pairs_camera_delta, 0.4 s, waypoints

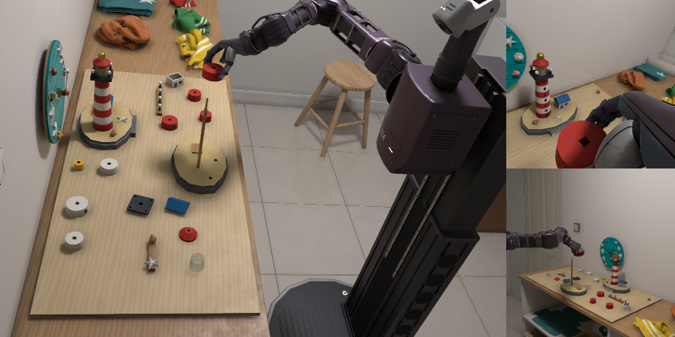R -105 -266 1412, -54 79 29, -59 -60 54, 52, tips 14 6 104, 20 70 105, 5 71 105, -9 36 47, -19 35 42. Base. Camera 1032, 17 -75 -64

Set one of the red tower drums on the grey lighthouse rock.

position x=+0 y=+0 z=-1 grip=-15 thumb thumb_x=+0 thumb_y=+13 thumb_z=+0 index index_x=+0 index_y=-7 index_z=+0 middle middle_x=+0 middle_y=-5 middle_z=+0 ring ring_x=+0 ring_y=-1 ring_z=+0 little little_x=+0 little_y=+0 little_z=+0 | base forward=-16 left=+60 turn_left=+0.0
